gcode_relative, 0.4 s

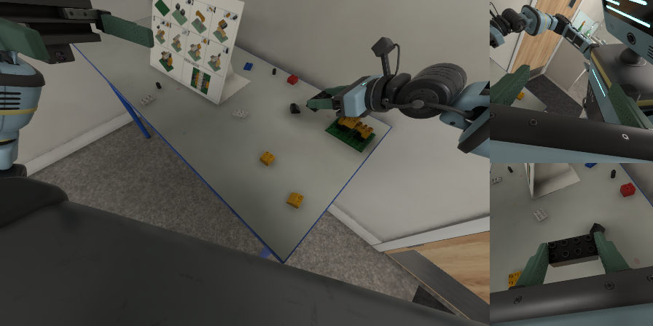R 645 -71 144, 48 68 -55, 82 -57 0, 62. L 377 223 361, -16 -98 -7, -94 13 33, 110. Base. Camera 209 18 453, 52 14 -84, 26 -97 0

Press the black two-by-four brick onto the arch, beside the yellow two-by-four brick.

T1 G91 G1 X10.2 Y-91.8 Z-4.7 A-0.3 B-0.1 C2.4 S52.2
